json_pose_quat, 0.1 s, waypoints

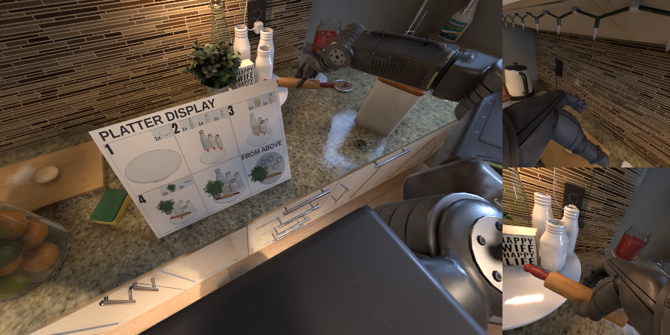R 578 -443 165, 23 33 -92, 82 -57 0, 23, tips 13 19 104, 20 56 105, 5 55 105, -9 36 47, -18 35 43. L 601 294 317, 66 -41 -63, -54 -84 -2, 76, tips 12 5 105, 20 -83 106, 5 -84 105, -9 -34 55, -18 -33 49. Base. Head -27 55. Camera 117 -33 531, 50 -26 -82, -45 -89 0
{"right": {"position": [0.578, -0.443, 0.165], "rotation": [0.093, -0.866, -0.456, -0.181], "gripper": 0.023, "thumb": [0.013, 0.019, 0.104], "index": [0.020, 0.056, 0.105], "middle": [0.005, 0.055, 0.105], "ring": [-0.009, 0.036, 0.047], "little": [-0.018, 0.035, 0.043]}, "left": {"position": [0.601, 0.294, 0.317], "rotation": [0.112, 0.863, -0.260, 0.418], "gripper": 0.076, "thumb": [0.012, 0.005, 0.105], "index": [0.020, -0.083, 0.106], "middle": [0.005, -0.084, 0.105], "ring": [-0.009, -0.034, 0.055], "little": [-0.018, -0.033, 0.049]}, "base": [0.000, 0.000, 0.000], "head": [-0.471, 0.967]}

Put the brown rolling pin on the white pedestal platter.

{"right": {"position": [0.596, -0.406, 0.158], "rotation": [0.113, -0.812, -0.548, -0.170], "gripper": 0.009, "thumb": [0.014, 0.041, 0.098], "index": [0.019, 0.044, 0.102], "middle": [0.005, 0.045, 0.101], "little": [-0.018, 0.034, 0.044]}, "left": {"rotation": [0.113, 0.863, -0.262, 0.417], "ring": [-0.009, -0.034, 0.054], "little": [-0.018, -0.033, 0.048]}, "base": [0.000, 0.000, 0.001], "head": [-0.465, 0.967]}
